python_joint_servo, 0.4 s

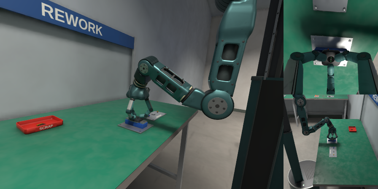R joints 12 -4 127 -24 -89 -149, 370 -110 836, 0 0 -100, -63 77 0, 23, tips 0 -20 135, 17 10 134, -17 10 134. Torso joints 663. Base. Camera 270 466 1036, 14 -98 -15, -99 -15 7
arm.servo_j([0.217, -0.068, 2.208, -0.413, -1.555, -2.592])
arm.gripper.move(0.023)
arm.move_thumb(0.000, -0.020, 0.135)
arm.move_index(0.017, 0.010, 0.134)
arm.move_middle(-0.017, 0.010, 0.134)
torso.move(0.663)
base.move(0.000, 0.000, 0.000)

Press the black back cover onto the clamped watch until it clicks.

arm.servo_j([0.198, -0.008, 2.324, -0.424, -1.709, -2.641])
arm.gripper.move(0.069)
arm.move_thumb(0.000, -0.044, 0.151)
arm.move_index(0.037, 0.021, 0.151)
arm.move_middle(-0.040, 0.022, 0.152)
